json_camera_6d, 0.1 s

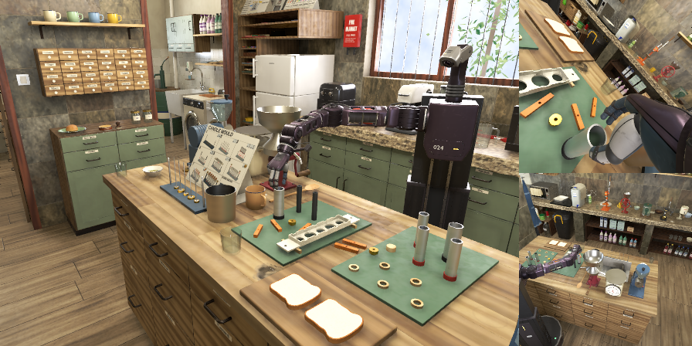R 76 42 1355, 1 94 33, -61 26 -74, 43, tips 11 11 104, 20 67 105, 5 67 106, -9 36 48, -18 35 44. Base. Camera 1537, -1 -94 -33
{"arm": {"position": [0.076, 0.042, 1.355], "rotation": [0.789, 0.195, -0.582, -0.614, 0.264, -0.744], "gripper": 0.043, "thumb": [0.011, 0.011, 0.104], "index": [0.020, 0.067, 0.105], "middle": [0.005, 0.067, 0.106], "ring": [-0.009, 0.036, 0.048], "little": [-0.018, 0.035, 0.044]}, "base": [0.000, 0.000, 0.000]}

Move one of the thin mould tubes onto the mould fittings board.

{"arm": {"position": [0.117, 0.017, 1.325], "rotation": [0.819, 0.188, -0.542, -0.574, 0.277, -0.771], "gripper": 0.041, "thumb": [0.013, 0.012, 0.104], "index": [0.020, 0.066, 0.105], "middle": [0.005, 0.066, 0.106], "ring": [-0.009, 0.034, 0.052], "little": [-0.018, 0.033, 0.047]}, "base": [0.000, 0.000, 0.000]}
